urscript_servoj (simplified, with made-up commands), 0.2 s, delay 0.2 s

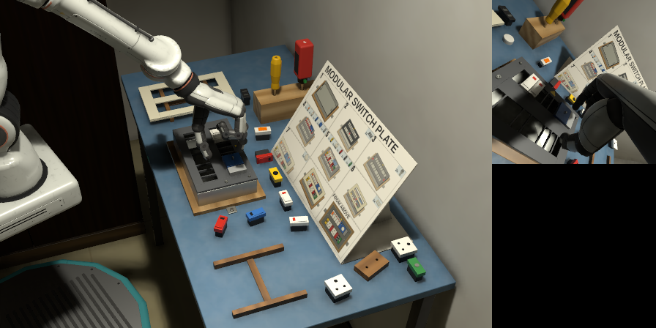R joints 23 4 130 -50 16 26, 517 -243 120, -13 -26 -96, 95 -30 -4, 39, tips 21 25 177, 21 108 178, 9 62 105, -14 57 93, -30 55 84. Torso joints 496. Base. Camera -160 -1231 1155, 45 59 -67, 79 -61 -1
servoj([0.4096, 0.0684, 2.2623, -0.8757, 0.2784, 0.4595])
rq_move(182)
set_thumb([0.021, 0.025, 0.177])
set_index([0.021, 0.108, 0.178])
set_middle([0.009, 0.062, 0.105])
set_ring([-0.014, 0.057, 0.093])
set_little([-0.030, 0.055, 0.084])
set_torso([0.496])
set_base([0.000, 0.000, 0.0000])

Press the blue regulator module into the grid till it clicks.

servoj([0.4969, 0.0612, 2.2527, -0.1895, 0.2533, -0.1858])
rq_move(183)
set_thumb([0.021, 0.024, 0.177])
set_ring([-0.014, 0.057, 0.094])
set_base([0.000, 0.000, -0.0001])
